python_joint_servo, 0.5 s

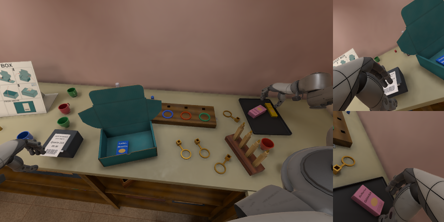R joints 62 95 -126 72 41 24 56, 486 -792 108, 5 -13 -99, 99 14 4, 57, tips 13 14 134, 24 88 136, 7 88 135, -12 88 131. L joints 24 84 -53 135 20 -41 72, 530 303 169, 15 -13 -98, -95 25 -18, 36, tips 14 -25 134, 25 -76 135, 6 -77 135, -12 -77 131. Torso joints 774. Base. Head -22 46. Camera 128 -32 674, 64 -26 -72, -37 -93 0
right.servo_j([1.074, 1.665, -2.198, 1.254, 0.719, 0.424, 0.970])
right.gripper.move(0.057)
right.move_thumb(0.013, 0.014, 0.134)
right.move_index(0.024, 0.088, 0.136)
right.move_middle(0.007, 0.088, 0.135)
right.move_ring(-0.012, 0.088, 0.131)
left.servo_j([0.411, 1.467, -0.920, 2.348, 0.353, -0.715, 1.249])
left.gripper.move(0.036)
left.move_thumb(0.014, -0.025, 0.134)
left.move_index(0.025, -0.076, 0.135)
left.move_middle(0.006, -0.077, 0.135)
left.move_ring(-0.012, -0.077, 0.131)
torso.move(0.774)
base.move(0.000, 0.000, 0.000)
head.move(-0.384, 0.802)

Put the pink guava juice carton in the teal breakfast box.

right.servo_j([0.922, 1.563, -2.056, 1.232, 0.882, 0.363, 0.817])
right.move_thumb(0.013, 0.015, 0.134)
right.move_index(0.024, 0.087, 0.136)
right.move_middle(0.007, 0.087, 0.135)
right.move_ring(-0.012, 0.087, 0.131)
left.move_thumb(0.014, -0.024, 0.134)
